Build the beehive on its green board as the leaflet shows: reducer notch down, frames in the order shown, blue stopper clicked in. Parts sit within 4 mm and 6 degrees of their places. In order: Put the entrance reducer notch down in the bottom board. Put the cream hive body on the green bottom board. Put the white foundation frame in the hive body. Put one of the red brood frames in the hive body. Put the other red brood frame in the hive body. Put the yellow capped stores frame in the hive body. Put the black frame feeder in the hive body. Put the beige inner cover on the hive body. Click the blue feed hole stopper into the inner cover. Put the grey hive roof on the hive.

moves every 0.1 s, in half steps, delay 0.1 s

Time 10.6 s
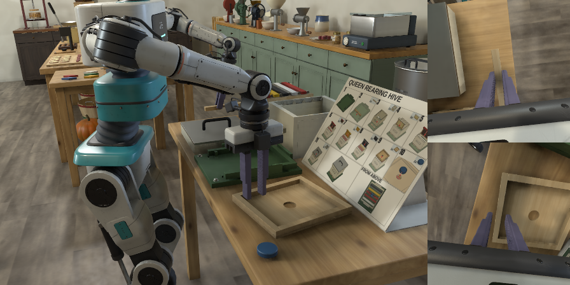C520 R518617469500600500589500545030e455522438 L498616671476597492468500595016e450528707

L526396481499476503500
L534400471501474502500
L541406463500474500500
L548416452498474501500
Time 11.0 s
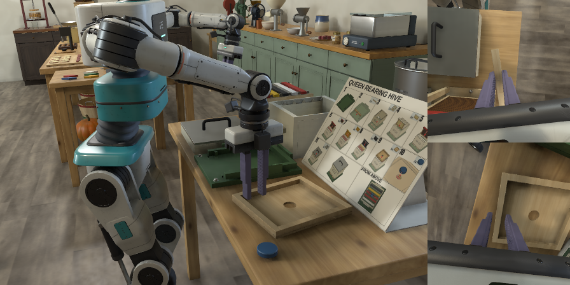C520 R518617469500600500590500545030e455522438 L504593666478597488451500587016e450527707

L554426442498474501500
L558440428500474500500
L557454419500474500500
L551472409500476500500
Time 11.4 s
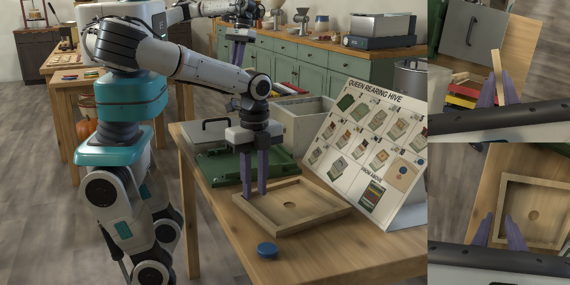C520 R518617469500600500589500545030e455522438 L516578652480597484435499576016e463520704

L547488402497476499500e568468461
L538502398499474498500
L530512395499474498500
L517522393499474498500
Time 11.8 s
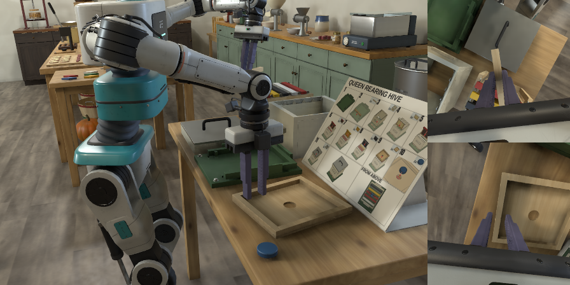C520 R518617469500600500589500545030e455521438 L525576631483597481421499562016e479513695

L510526393496474498500
L502530395496474498500
L493532396499474498500e545492454
L487534397499476498500e545490449
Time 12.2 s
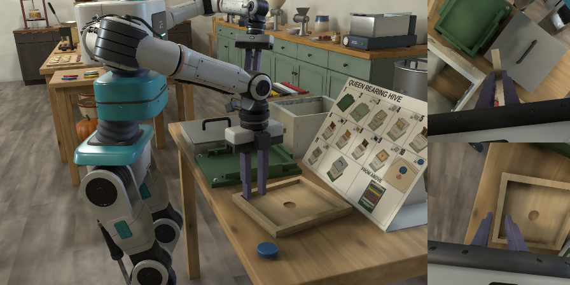C520 R518617469500600500589500545030e455521438 L527582607488597477411499545016e491513685

L482536400499476498500e544498445
L473536400497474499500e541498442
L470536402497474499500
L466532404499474498500
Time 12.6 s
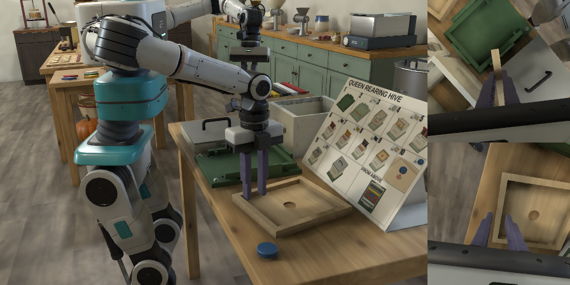C520 R518617469500600500589500545030e455521438 L522590585493597476404500527016e501511672

L462532404499474498500
L457534405497474499500
L455534406498476501500
L455532408498476501500e523494404
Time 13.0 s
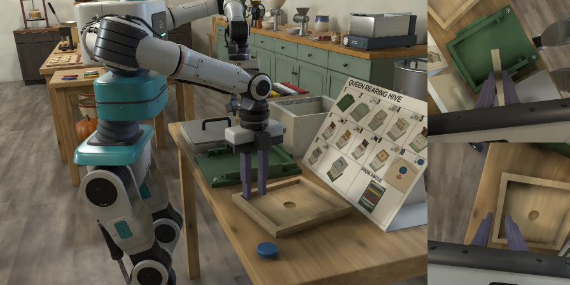C520 R518617469500600500589500545030e455521438 L513597564498597475400500508016e509511655

L453530409499474498500e518498398
L450534413499474498500e512506399
L452540417497474499500
L461548432498476501500
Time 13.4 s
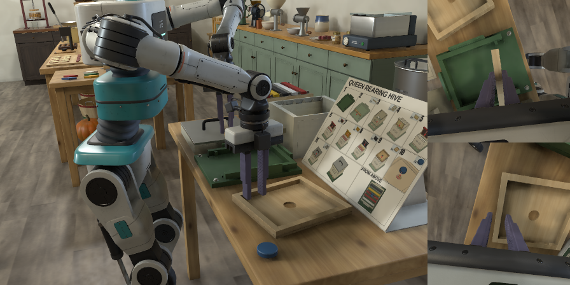C520 R518617468500600500590500545030e455521438 L503605544503597475401500489016e513511632

L471556450500480500500
L486558471499484498500
L495550487497488499500
L499530498498492501500
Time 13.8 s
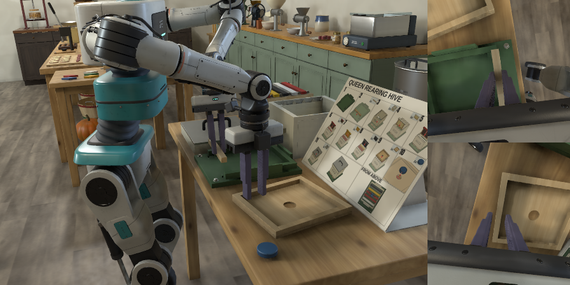C520 R518617468500600500589500545030e455521438 L497617535507597476403500475016e513518616

hold
L500500500
L500500500
hold
L501504502
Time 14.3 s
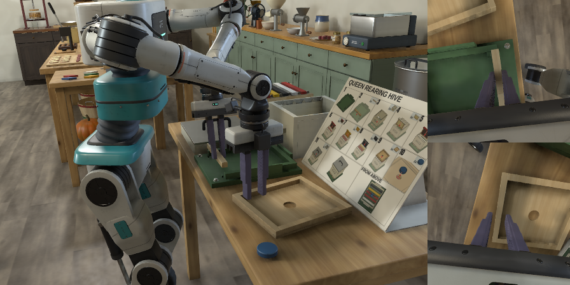C520 R518617468500600500589500545030e455521438 L497619534507597475404500473016e513521615

L501510502
L500512500
L500512500
L502510499
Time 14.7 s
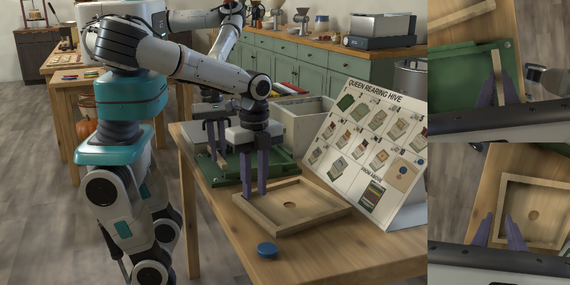C520 R518617469500600500589500545030e455521438 L497621535507597475404500473016e513522615

L502510499
L503510501
L503510501
L501512502
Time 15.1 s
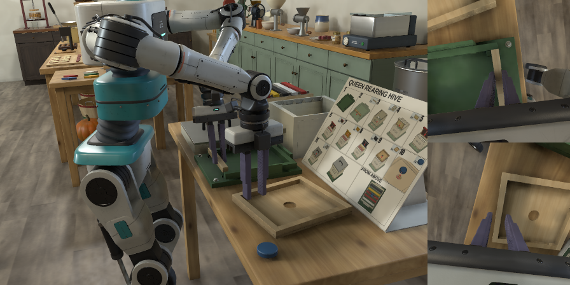C520 R518617468500600500590500545030e455521438 L498624535507597475404500473016e513523615

L498512501
L500510500
L500508500
hold
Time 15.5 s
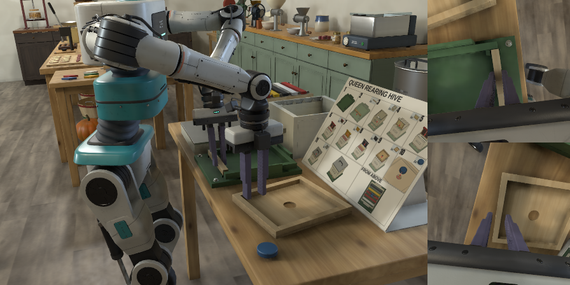C520 R518617469500600500589500545030e455521438 L498625535507597475404500473016e513525615

L500500500
hold
hold
hold
hold
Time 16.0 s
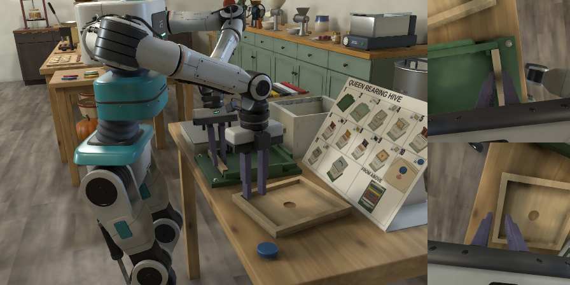C520 R518617468500600500589500545030e455521438 L498625535507597475404500473016e513525615

hold
L500488500
L500474500
L500472500502500499500
L497480499504500500500
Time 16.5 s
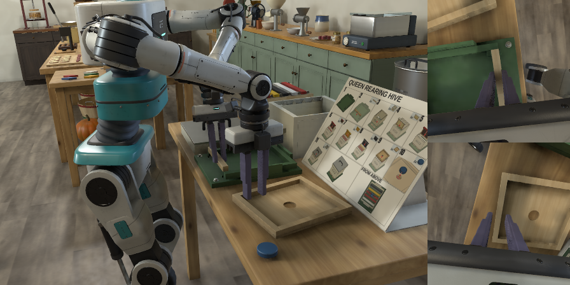C520 R518617469500600500589500545030e455521438 L498622535507597475404500473016e513523615

L499488498
L500496500
hold
hold
